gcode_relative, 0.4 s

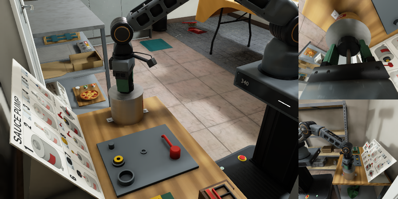R 602 -207 139, 0 0 -100, 63 78 0, 57. Camera 911 534 577, -40 -74 -54, -87 49 -2

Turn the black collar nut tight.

G91 G1 X0.3 Y0.3 Z-0.7 A0.3 B0.0 C-44.4 S47.2
